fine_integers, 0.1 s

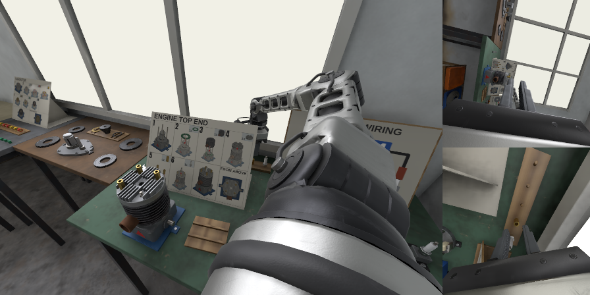R 260 -680 90, 0 0 -100, 66 -75 0, 27. L 480 269 220, 36 -93 0, 0 0 100, 13. Base. Head -60 34. Camera 84 -77 527, 41 -72 -57, -87 -50 0
26020,-68017,9022,29402,11039,32,2736,47996,26939,21963,15552,2825,2874,1264,0,0,0,-10510,6012

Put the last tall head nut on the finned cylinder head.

26020,-68016,8322,29400,11034,31,2736,47996,26937,21960,15551,2825,2873,1264,22,8,2,-10492,6009
